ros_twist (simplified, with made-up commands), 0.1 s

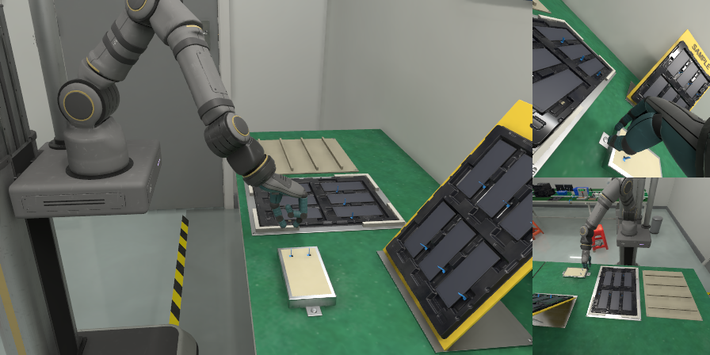R 470 -246 56, 5 0 -100, 99 -13 5, 4, tips 13 27 104, 13 52 105, 5 37 62. Base. Camera 346 -988 497, 9 90 -42, 100 -10 1

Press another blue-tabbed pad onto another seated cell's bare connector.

twist: {linear: {x: -0.010, y: -0.109, z: -0.002}, angular: {x: 0.00, y: 0.00, z: 0.00}}
gripper: {position: 0.005}
thumb: {thumb_x: 0.000, thumb_y: 0.000, thumb_z: 0.000}
index: {index_x: 0.000, index_y: 0.000, index_z: 0.000}
middle: {middle_x: 0.000, middle_y: 0.000, middle_z: 0.000}
cmd_vel: {linear: {x: 0.000, y: 0.000}, angular: {z: 0.00}}
